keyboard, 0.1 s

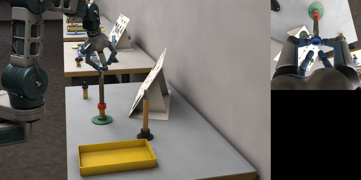R -139 368 1335, 19 92 34, -29 -28 91, 37, tips 0 -33 157, 33 0 157, 0 23 153, -23 0 153. Base. Camera 642, 0 35 94, 100 -1 0

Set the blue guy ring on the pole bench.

> r5 x15
